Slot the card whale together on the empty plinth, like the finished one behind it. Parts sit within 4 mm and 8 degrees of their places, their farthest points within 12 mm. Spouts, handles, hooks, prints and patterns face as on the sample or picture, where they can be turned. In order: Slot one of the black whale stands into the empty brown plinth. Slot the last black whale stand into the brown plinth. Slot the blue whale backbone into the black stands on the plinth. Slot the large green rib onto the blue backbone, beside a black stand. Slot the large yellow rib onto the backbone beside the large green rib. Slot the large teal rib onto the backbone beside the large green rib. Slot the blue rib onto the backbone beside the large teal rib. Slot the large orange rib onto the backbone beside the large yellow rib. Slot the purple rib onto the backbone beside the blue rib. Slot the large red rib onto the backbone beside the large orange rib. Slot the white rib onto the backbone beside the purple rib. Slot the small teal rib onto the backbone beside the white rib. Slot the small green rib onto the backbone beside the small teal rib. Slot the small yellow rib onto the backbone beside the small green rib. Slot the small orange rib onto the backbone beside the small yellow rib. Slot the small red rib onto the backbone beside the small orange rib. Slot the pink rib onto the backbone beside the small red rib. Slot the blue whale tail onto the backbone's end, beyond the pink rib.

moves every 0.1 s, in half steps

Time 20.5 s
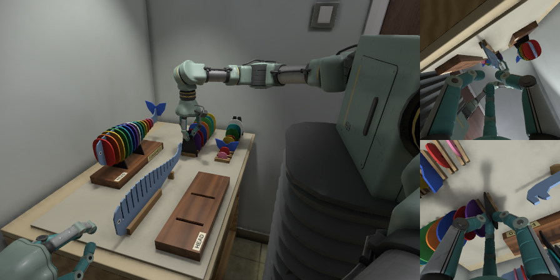C526 R484595457500600500403500477005t500492647i511507647m491505646e554539472 L446590330527536589404500529022t500520647i517490647m484491647e495552252

Rt500519487i471483479m527485480
R503494499t500527480i465479467m533482470
R503482499t500526481i466480469
R501462498m531483471
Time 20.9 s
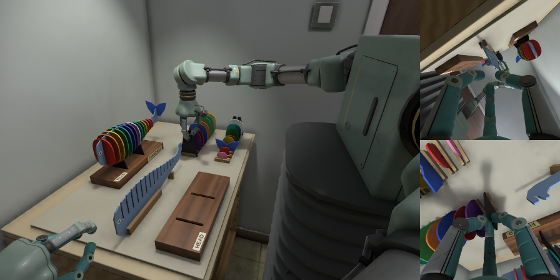C526 R484595457500600500403500477000t500494645i508505646m495502645e554539472 L446590330527536589404500529022t500520647i517490647m484491647e495552252

R501432496i467480470
R503408488
R505388472
R509382451
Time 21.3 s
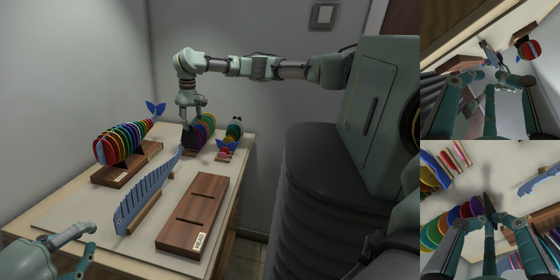C526 R484585456500600500403500477000t500494645i508505646m495502645e553531473 L446590330527536589404500529022t500520647i517490647m484491647e495552252

R511390423
R513410398
R514438379
R516462369
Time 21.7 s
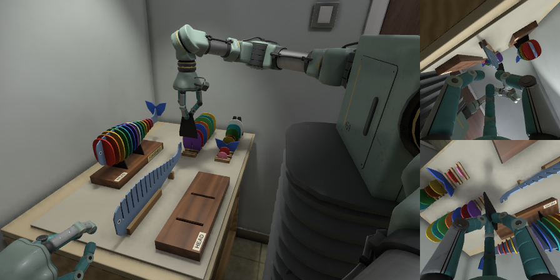C526 R485568442499600501403500477000t500494645i508505646m495502645e549520471 L446590330527536589404500529022t500520647i517490647m484491647e495552252

R516486361
R517500360
R519514358e441502448
R519522361
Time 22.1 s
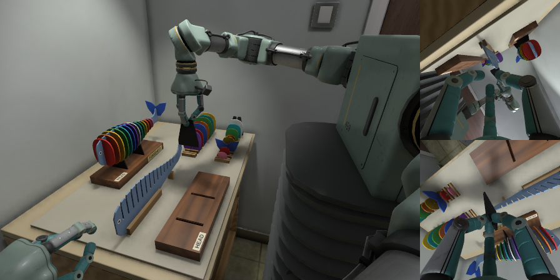C526 R488567419500600501403500477000t500494645i508505646m495502645e541516464 L446590330527536589404500529022t500520647i517490647m484491647e494552252

R519528361
R518532363
R518532363
R518532363e436516416
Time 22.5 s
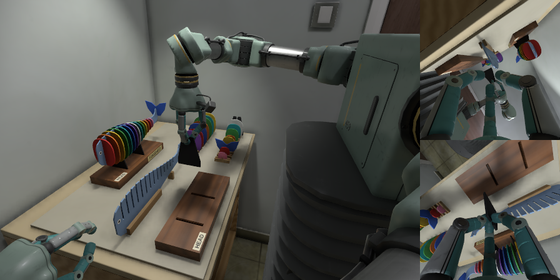C526 R490572397500600501403500477000t500494645i508505646m495502645e531517454 L446590330527536589404500529022t500520647i517490647m484491647e494552252

R518534363e436522406
R517536367e442526408
R516536376e447528407
R515538392
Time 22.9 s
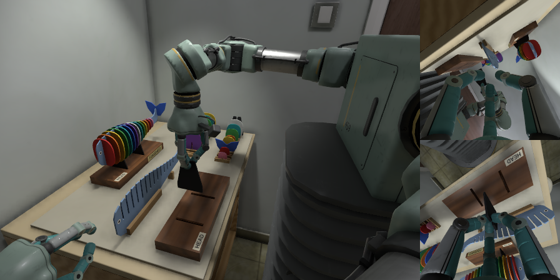C526 R492577378500600501403500477000t500494645i508505646m495502645e521519439 L446590330527536589404500529022t500520647i517490647m484491647e495552252

R513540417
R509536443
R506528470
R503520488
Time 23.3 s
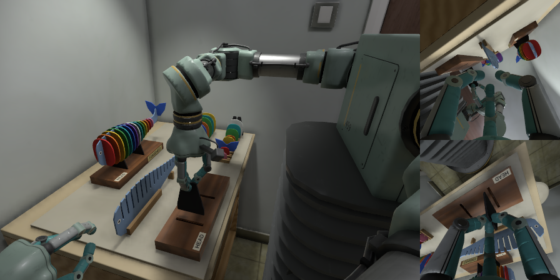C526 R493584363500600501403500477000t500494645i508505646m495502645e517524430 L446591330527536589404500529022t500520647i517490647m484491647e494552252

L503496502
hold
hold
hold
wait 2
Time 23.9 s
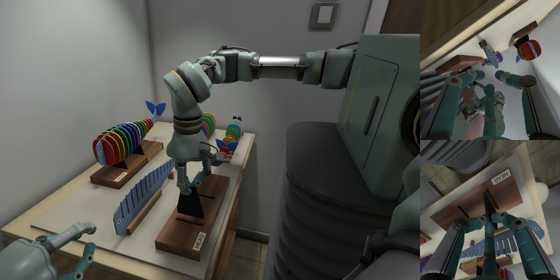C526 R493586363500600501403500477000t500494645i508505646m495502645e517525429 L446590330527536589404500529022t500520647i517490647m484491647e494552252

R503498502
R505498503
hold
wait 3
R500498500498500499500
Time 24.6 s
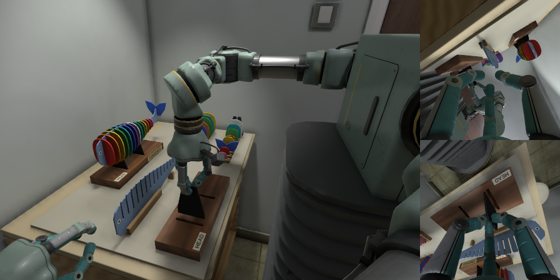C526 R494586363500600501403500477000t500494645i508505646m495502645e517525430 L446590330527536589404500529022t500520647i517490647m484491647e494552252

R498502499496498495500
R496504495494498494500
R496506495494496494500
R497506493495496497500
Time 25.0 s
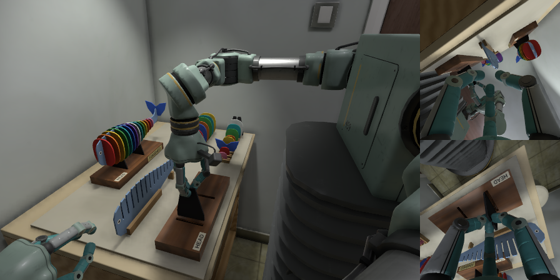C526 R493587363503600498403502476000t500494645i508505646m495502645e517527429 L446591330527536589404500529022t500520647i517490647m484491647e494552252

R496506495495496497500
R498508496
R498508499
R499506502
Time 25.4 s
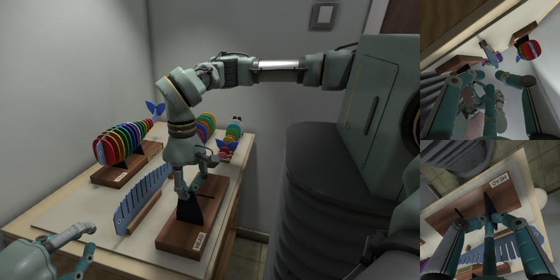C526 R492588362504600496403503474000t500494645i508505646m495502645e517529429 L446590330527536589404500529022t500520647i517490647m484491647e494552252

R498504503
R499504502
R504506501501500503500
R508508498501500506500
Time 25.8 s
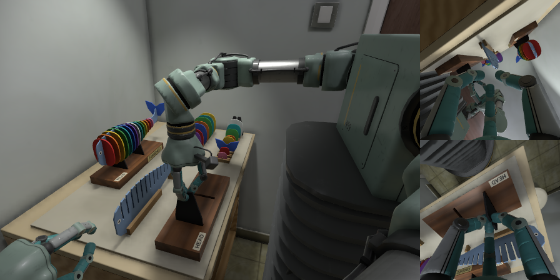C526 R491589362504600496403503475000t500494645i508505646m495502645e517530429 L446590330527536589404500529022t500520647i517490647m484491647e494552252

R513512499502500508500
R513514499503500509500
R513516499
R510516500503500507500
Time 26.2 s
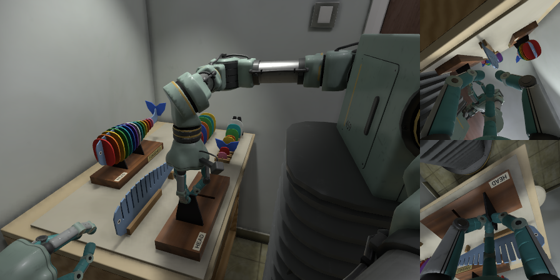C526 R493590361499600497403499474000t500494645i508506646m495502645e517530429 L446590330527536589404500529022t500520647i517490647m484491647e494552252

R507516500
R506516502
R503514502
R503512502
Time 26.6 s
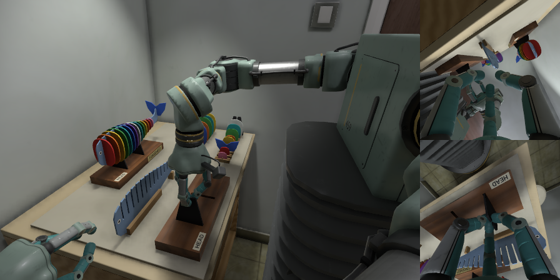C526 R493593361498600498403497475000t500494645i508506646m495502645e517532429 L446590330527536589404500529022t500520647i517490647m484491647e494552252

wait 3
Rt500524483i469481472m530484473
Rt500512493i483490489m516492489
R503500502t500499500i499500500m501500500
Rt500498500i501501500m499501500
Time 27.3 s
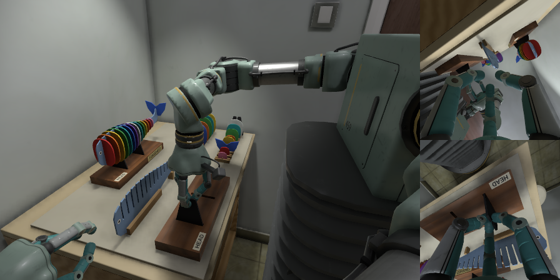C526 R493593361498600498403497475002t500492646i510506647m494502645e517532429 L446590330527536589404500529022t500520647i517490647m484491647e494552252

R503494502t500498500i502501500m498501500e499506497
R503474502t500497499i502501499m497502499e498490499
R506450506t500492500i507503499m492505500e500470507
R510430528t500492500i508504499m491506501e507452526
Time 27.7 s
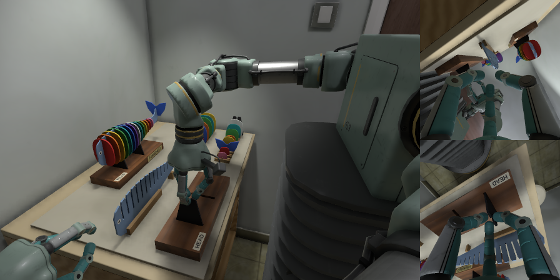C526 R493589362498600498403497474013t500486646i514509646m489505645e517531429 L446590330527536589404500529022t500520647i517490647m484491647e494552252

R518424556t500493501i505502501
R528434591500492500500
R537446617501484498500m498502501
R542462634501474498500e567488615
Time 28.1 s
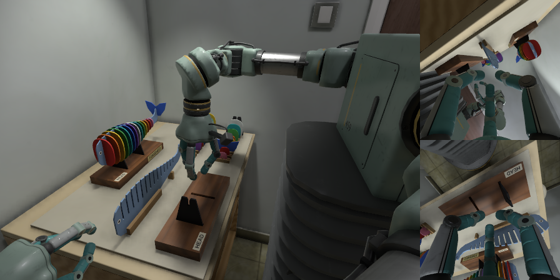C526 R497579376498600498405497470023t500481646i518510647m483509646e522522440 L446590330527536589404500529022t500520647i517490647m484491647e494552252

R544472643501470498500e579500619
R544484646501468498500e589514615
R544490646503466499500e596518608
R544494646503466499500e605522605
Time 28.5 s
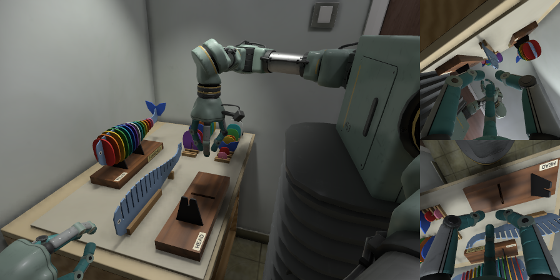C526 R504577399499600498412498453023t500481646i517510647m483510647e536523460 L446591330527536589404500529022t500520647i517490647m484491647e494552252

R544494646503466499500e611524597
R544496646501466498500
R544498646501466498500
R544498646503466499500
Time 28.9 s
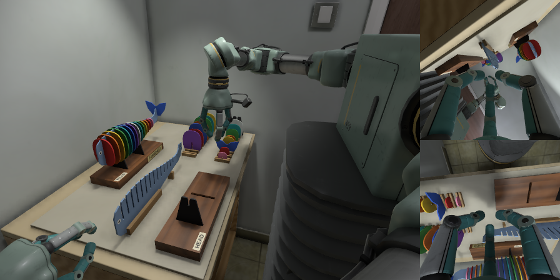C526 R511576422499600498422498437023t500481646i517510647m483510647e554526474 L446590330527536589404500529022t500520647i517490647m484491647e494552252

R544498646503466499500
R544496646503466499500
R542496644502466501500
R542496644502466501500
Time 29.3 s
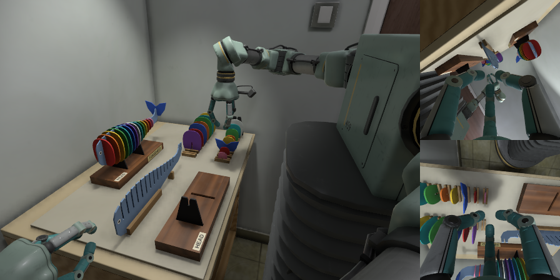C526 R518576445499600499435498424023t500481646i517510647m483510647e574528483 L446590330527536589404500529022t500520647i517490647m484491647e494552252

R542498644503466499500
R545498644503466499500e590512517
R545498644503466499500
R545500644503466499500
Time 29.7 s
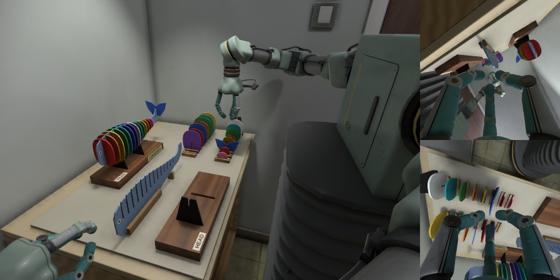C526 R525576469499600499450499413023t500481646i517510647m483510647e591529487 L446590330527536589404500529022t500520647i517490647m484491647e494552252

R544504643503466499500
R542510642503466499500
R543518640500468500500
R542532637502476501500
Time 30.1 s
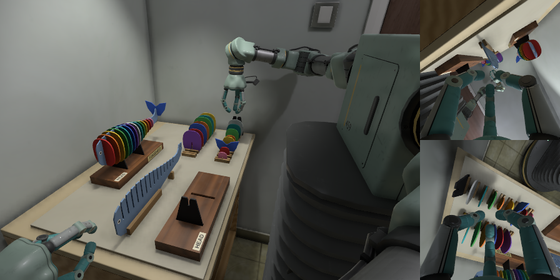C526 R531579491500600499467499406023t500481646i517510647m483510647e601529488 L446590330527536589404500529022t500520647i517490647m484491647e494552252

R541546629
R534560607503494499500
R525568582
R517566550
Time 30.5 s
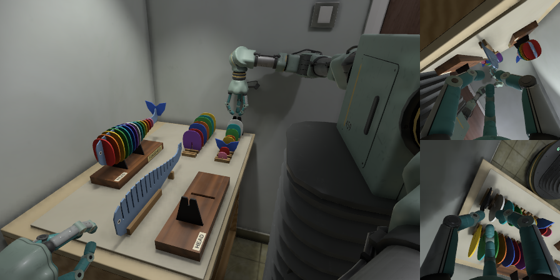C526 R536588509500600499470499404023t500481646i517510647m483510647e604531487 L446590330527536589404500529022t500520647i517490647m484491647e494552252

R509556526
R506540509
R502524501
hold
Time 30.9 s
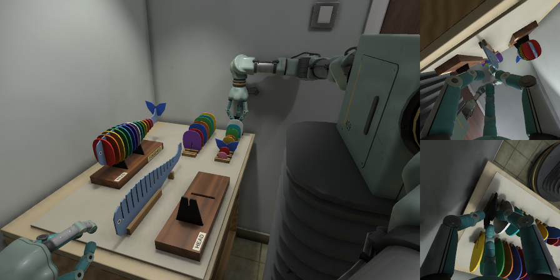C526 R537595511500600500471500404023t500481646i517510647m483510647e604534487 L446590330527536589404500529022t500520647i517490647m484491647e494552252

hold
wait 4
R501496496
R502496494
hold
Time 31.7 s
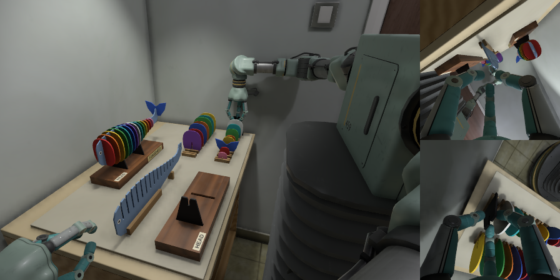C526 R537596511500600500471500404023t500481646i517510647m483510647e604534487 L446590330527536589404500529022t500520647i517490647m484491647e494552252

hold
hold
Rt500503500i496498499m503499500
Rt500505500i495497499m504498500
Ri495497500m504498500
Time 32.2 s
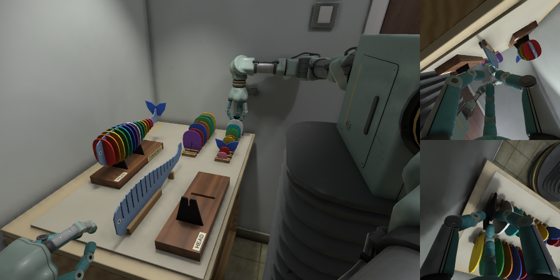C526 R537596511500600500471500404018t500483646i515509646m485509647e604534487 L446590330527536589404500529022t500520647i517490647m484491647e494552252

Rt500505500i496498500m504497500
Rt500505500i496498500m504498500
Rt500505500i495497500m505497500
Rt500505500m505497500
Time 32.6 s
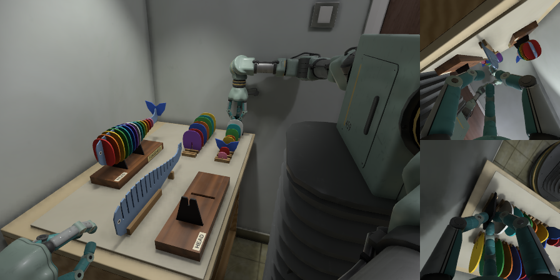C526 R537596511500600500471500404009t500488647i511507647m488507647e604534487 L446590330527536589404500529022t500520647i517490647m484491647e494552252

Rt500499500i500499500m505497500
Ri501500499m506496499
Rt500506498i494496497m506496497
Rt500518491i480488487m518489486
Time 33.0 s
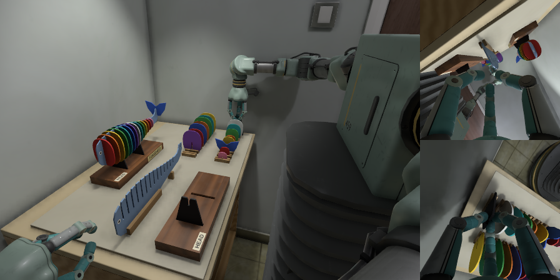C526 R537596511500600500471500404004t500488647i509506646m494505647e604534487 L446590330527536589404500529022t500520647i517490647m484491647e494552252

Rt500527483i470482476m528483474
R501494498t500530479i468480470m531480468
R501480498m531481470
R501460498t500528480m530481470
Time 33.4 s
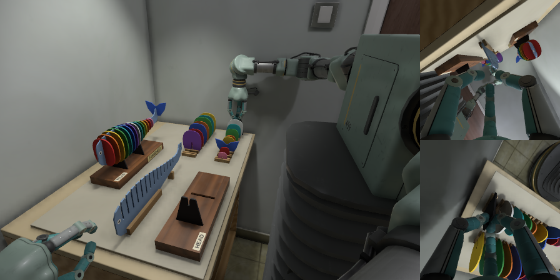C526 R537595511500600500471500404000t500491646i505504645m495504646e604534487 L446590330527536589404500529022t500520647i517490647m484491647e494552252

R501428498
R502400497i470481471
R499378487
R495372475
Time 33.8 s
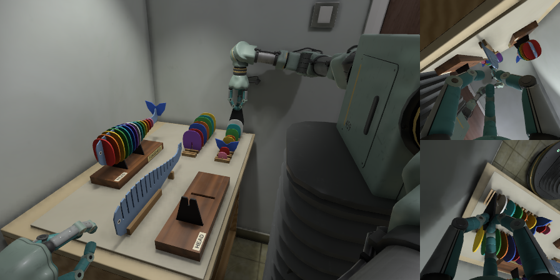C526 R537580510500600500471500404000t500491646i505504645m495505646e604530487 L446590330527536589404500529022t500520647i517490647m484491647e494552252

R487388448
R479412421
R470448391
R464478372
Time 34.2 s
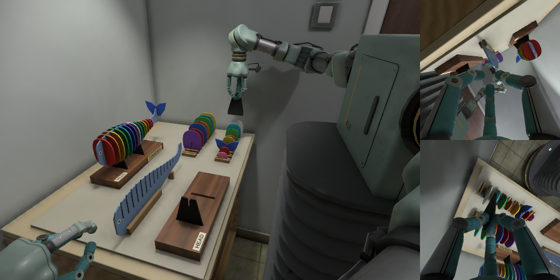C526 R533566498500600501471501404000t500491646i505504645m495505646e601526488 L446590330527536589404500529022t500520647i517490647m484491647e494552252

R461502358
R460514355
R461518353
R461520353
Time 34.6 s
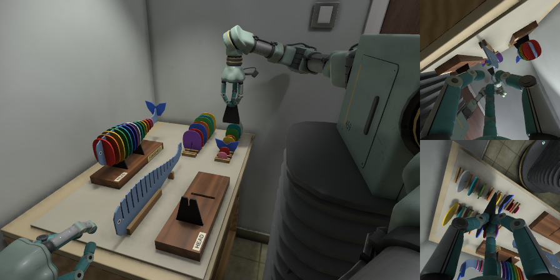C526 R526569475500600501471501404000t500491646i505504645m495505646e595526487 L446590330527536589404500529022t500520647i517490647m484491647e494552252

R461520353
R460520355
R460520355
R460518355
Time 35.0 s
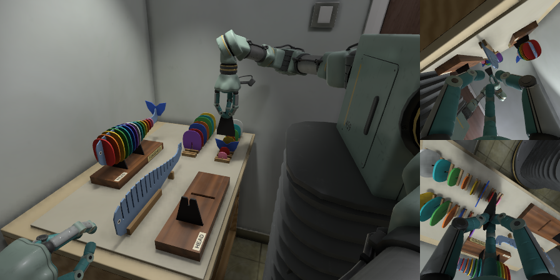C526 R519572452500600501471501404000t500491646i505504645m495505646e582528485 L446590330527536589404500529022t500520647i517490647m484491647e494552252

R460518355
R460520355
R460520355
R460520355e376518433
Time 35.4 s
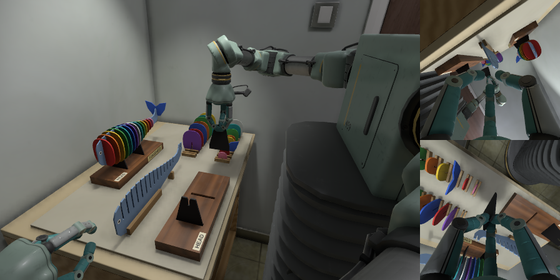C526 R512576429501600501471501404000t500491646i505504645m495505646e563529479 L446590330527536589404500529022t500520647i517490647m484491647e494552252

R461518353
R460518355
R462520356
R462520356
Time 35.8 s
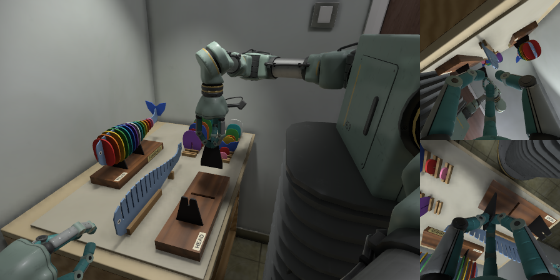C526 R505579405501600501471501404000t500491646i505504645m495505646e544530466 L446590330527536589404500529022t500520647i517490647m484491647e494552252

R464520364e404522399
R469520375e418522404
R475522401
R483522428
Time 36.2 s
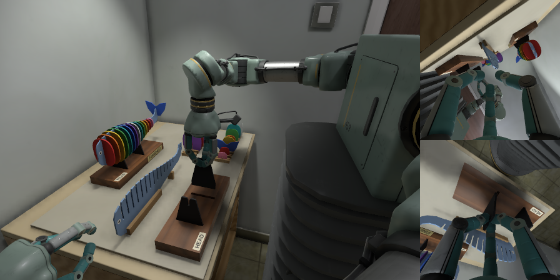C526 R500583386501600501471501404000t500491646i505504645m495505646e529532451 L446591330527536589404500529022t500520647i517490647m484491647e494552252

R491520460
R497514483
R501508496
hold
